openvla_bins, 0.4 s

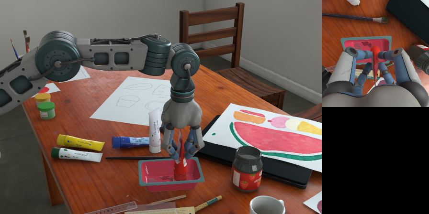R 55 119 1024, 1 89 46, 74 30 -60, 30, tips 0 -26 156, 23 0 156, 0 23 156, -25 0 156. Camera 686, -1 -89 -46

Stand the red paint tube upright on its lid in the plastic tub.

128 135 132 128 128 128 24 128 128 128 128 128 128 128 128 128 128 128 127
